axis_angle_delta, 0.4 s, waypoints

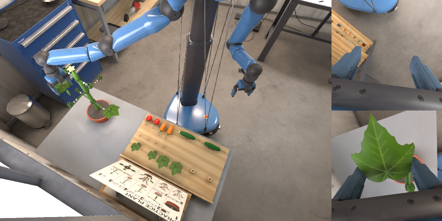R 195 -873 277, 5 -5 -100, -78 62 -7, 86. L 274 216 165, 0 0 -100, 0 100 0, 94. Base. Camera 907 -312 1158, -49 3 -87, 9 100 -2

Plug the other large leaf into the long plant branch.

right position: -0.8 1.4 -1.3; rotation: 0.54 0.70 -0.47 4.9; gripper: 7.6
left position: 0.0 0.0 0.0
base: 0.0 0.0 0.0
